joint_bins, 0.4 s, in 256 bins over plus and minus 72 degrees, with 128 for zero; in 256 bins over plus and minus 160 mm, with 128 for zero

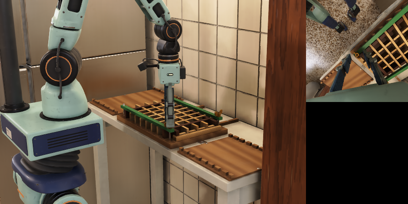R joints 31 11 19 135 -7 34 -158, 346 -74 89, 0 0 -100, 48 88 0, 47. Torso joints 424. Base. Camera -465 -1295 590, 50 81 -29, 85 -53 -3

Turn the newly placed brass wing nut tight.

128 128 128 128 128 128 128 87 128 128 128 128
